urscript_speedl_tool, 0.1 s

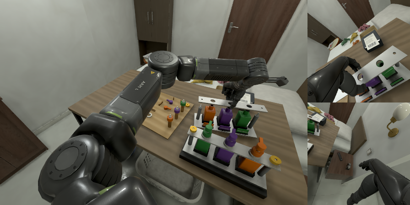R 483 210 -149, 0 100 0, 81 0 59, 96, tips 15 -12 123, 21 106 124, 4 106 125, -13 107 122, -28 104 102. L 359 396 483, -5 100 -4, -28 -5 -96, 43, tips 15 -17 124, 24 -75 125, 6 -75 125, -10 -42 56, -22 -42 51. Base. Head 54 37. Camera 1400, -2 62 78, 100 3 0

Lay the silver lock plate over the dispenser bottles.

speedl(in_tool([0.004, -0.002, -0.001, 0.00, 0.00, 0.00]), a=5) # right
rq_move(0) # right
set_thumb([0.000, 0.000, 0.000]) # right
set_index([0.000, 0.000, 0.000]) # right
set_middle([0.000, 0.000, 0.000]) # right
set_ring([0.000, 0.000, 0.000]) # right
set_little([0.000, 0.000, 0.000]) # right
speedl(in_tool([0.010, -0.006, 0.021, 0.00, 0.00, 0.00]), a=5) # left
rq_move(180) # left
set_thumb([0.000, 0.000, 0.000]) # left
set_index([0.000, 0.000, 0.000]) # left
set_middle([0.000, 0.000, 0.000]) # left
set_ring([0.005, -0.015, -0.006]) # left
set_little([0.000, 0.000, 0.000]) # left
set_base([0.000, 0.000, 0.00])
set_head([0.00, 0.00])
